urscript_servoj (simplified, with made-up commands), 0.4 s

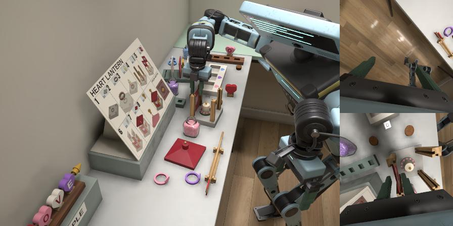R joints 139 50 -96 116 -79 91 13, 461 -223 129, 0 0 -100, -79 61 0, 27. L joints 21 115 31 105 119 -99 26, 419 436 268, 0 0 -100, 0 -100 0, 110. Torso joints 312. Base. Camera 803 856 889, -16 -77 -61, -97 22 -3
right: servoj([2.4179, 0.8795, -1.6690, 2.0312, -1.3726, 1.5955, 0.2272])
right: rq_move(192)
left: servoj([0.3714, 2.0119, 0.5369, 1.8251, 2.0705, -1.7319, 0.4618])
left: rq_move(0)
set_torso([0.312])
set_base([0.000, 0.000, 0.0000])

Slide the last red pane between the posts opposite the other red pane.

right: servoj([2.4914, 0.9771, -1.6341, 1.9932, -1.3027, 1.6988, 0.0663])
left: servoj([0.3711, 2.0119, 0.5368, 1.8267, 2.0705, -1.7312, 0.4631])
set_base([0.000, 0.000, 0.0001])
